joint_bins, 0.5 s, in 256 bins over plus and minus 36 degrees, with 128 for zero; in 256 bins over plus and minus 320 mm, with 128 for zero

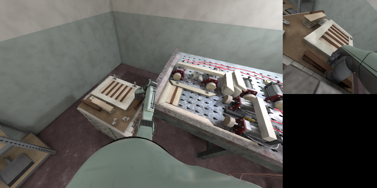R joints 25 31 76 29 -95 -64, 663 -159 754, -8 -7 -99, 70 70 -10, 18, tips 20 37 148, 30 74 150, 8 74 150, -13 49 74. Torso joints 544. Base. Head -15 50. Camera 104 -20 1520, 62 -17 -77, -26 -97 0

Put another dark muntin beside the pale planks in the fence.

128 130 135 128 120 132 7 128 128 128 128 128 128 128 128 128 128 129 126 128 128 128 128 128 128
